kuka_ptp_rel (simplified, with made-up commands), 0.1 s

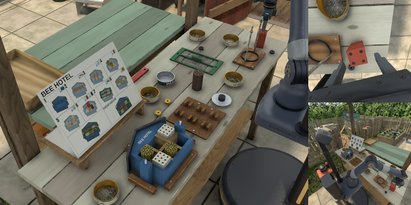R joints 53 44 65 0 70 -68, 386 -430 130, 0 0 -100, 27 -96 0, 76. Torso joints 509. Base. Camera -120 1369 1139, 43 -60 -67, -81 -58 0

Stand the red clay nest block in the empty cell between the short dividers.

PTP_REL {A1 -0.17, A2 -0.03, A3 0.39, A4 -0.01, A5 -0.34, A6 0.67}
